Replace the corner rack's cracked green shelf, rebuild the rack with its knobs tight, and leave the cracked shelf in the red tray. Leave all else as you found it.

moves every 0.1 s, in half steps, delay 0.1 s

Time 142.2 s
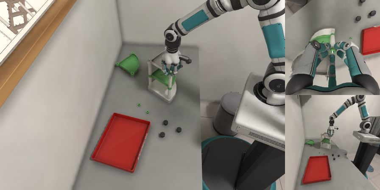C550 R525712469500600500400500498024t500481647i519494647m512516647r488516647l481494647e591585427

Rt500504500i495502500m496495500r503497500l505502500
R504502500t500504498i495502497m497496497r503496497l505502497
Rt500508495i490503493m494492493r507492493l509503493
Rt500511493i486504490m492488490r510488490l513504491
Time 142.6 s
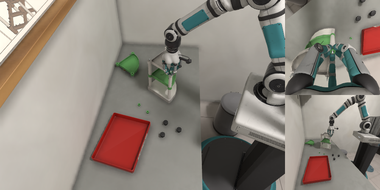C550 R525712469500600500400500498015t500485648i515495648m509513648r491512647l486495648e592585427

hold
Rl511504493
Rr508489492
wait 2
R504492498
R504480498
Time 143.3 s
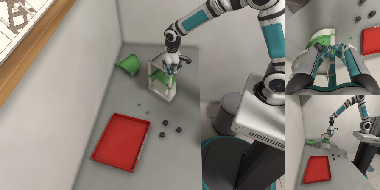C550 R525713469500600500400500498013t500486646i514495646m508512646r491511646l487496645e591585427

R503470501
R503468501
R503468501m494488492l510504494
R500470500
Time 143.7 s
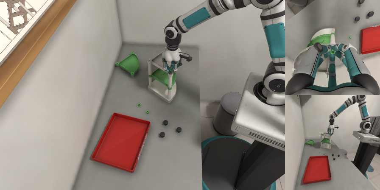C550 R525708469500600500400500498012t500486646i514496646m508513646r491511645l488496645e594583426

R505470488
R512466467
R523476436
R532498406m495487493
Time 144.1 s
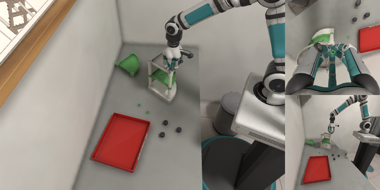C550 R526701466500600500400500498012t500486646i514496646m508512645r491511645l488496645e598581422

R534528396
R530558403
R526580416
R525594428498498501500
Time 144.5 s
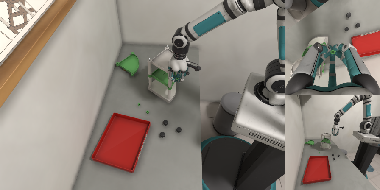C550 R532707445500600501400500498013t500486646i514496646m509512646r491511645l488496645e603578415

R519604447
R513614468
R506620486t500510494l509504495
R504620495
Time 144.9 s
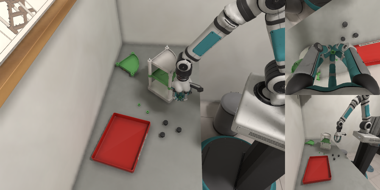C550 R535730432500600500400500497013t500486646i514495646m509512646r491511645l488496645e590583416

R504620500
R504618503
R501608502
R503594501
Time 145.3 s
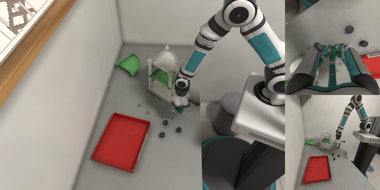C550 R536753432501600500400501497013t500486646i514495646m509512646r492511645l488496645e570598422

R503574501
R503554501
R503536501
R503524501i487505492m493488492r508488492l509503495
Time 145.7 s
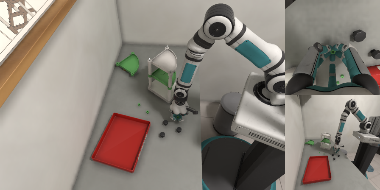C550 R536773432500600500400500497013t500486646i514495646m509512646r492511645l488496645e559612425

R503514501
hold
hold
R503498501
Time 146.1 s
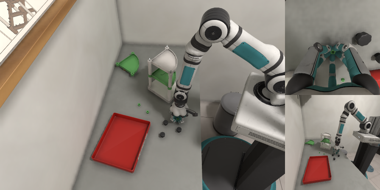C550 R536777432500600500400500497012t500486646i514496646m509512646r491511645l488496645e557615426

hold
hold
hold
R500500500t500508495i489504494m495489494r507491494l506503497
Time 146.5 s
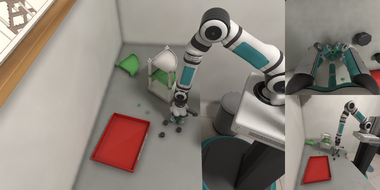C550 R536777432500600500400500497012t500486646i514496646m508512646r491511645l488496645e557615426

R500502500t500503498i496501498m498496498r503496498l502501499
Rt500499500i501500500m500501500r500501500l500500499
Rl499500500
Ri501500500m501501500r499501500
Rt500499500i501500500m501501500l499500500
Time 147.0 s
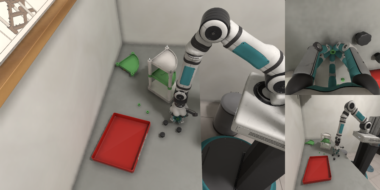C550 R536777432500600500400500497015t500485646i515495646m509513646r491512646l486495646e557615426

Rt500497500i503499500m502502500r498502500l498499500
R503498501t500492500i507498500m505506500r496506500l492498500
R503484501t500489501i510497501m507508501r494509501l489497501
R503466501i507498501m505506501r496507501l492498501
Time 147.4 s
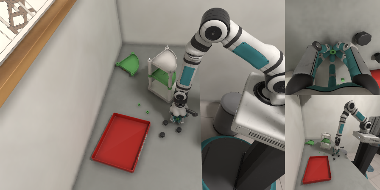C550 R536777432500600500400500497020t500482645i518495645m511516645r489514645l484495645e557615426

R503446501t500497501i503499501m502502501r498503501l496499501
R503432501t500501500
R500408500i499500500m499499500
R500388500t500501500r501500500
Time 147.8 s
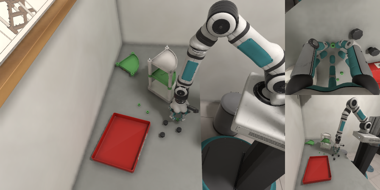C550 R536767432500600500400500497035t500475647i524493647m515521647r485520647l476493646e563606424

R503378501
R504376503
R501374506
R498376513
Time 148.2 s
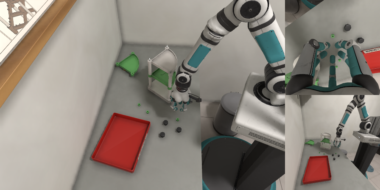C550 R536741432499600500400499497033t500476646i523493646m514520646r486520647l476493647e581588418

R493382531
R489390549
R484398567
R479408581
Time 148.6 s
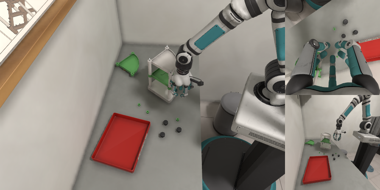C550 R534716438499600500400499497033t500476646i523493646m514520646r486520647l476493647e600579414

R476428596
R475448608
R473464616
R472472619
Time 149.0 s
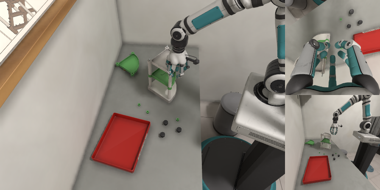C550 R529700458500600499400500497033t500476646i523493646m514520646r486520647l476493647e602579418

R473476616
R475478611
R479482597
R482484582
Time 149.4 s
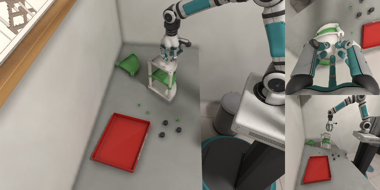C550 R523695483500600499400500497033t500476646i523493646m514520646r486520647l476493647e595584429

R486488559
R492490540
R497494520
hold
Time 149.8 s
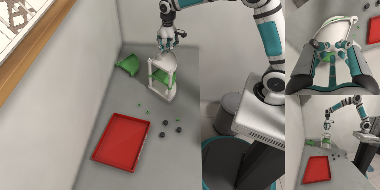C550 R520693496500600499400500497033t500476646i523493646m514520646r486520647l476493647e591589436

hold
hold
hold
hold
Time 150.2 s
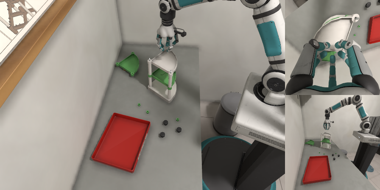C550 R520692498500600500400500497033t500476646i523493646m514520646r486520647l476493647e591589437

R503498501
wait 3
Rt500497501i505498502m502502501r498502501l496498502
Rt500481505i520493505m511515505r489515505l481493505
Rt500459506i559481501m525534506r475534506l442481501
Rt500447501i574476488m531542501r467545500l426476488
Rt500453495i566479477m528538495r472538495l433478477
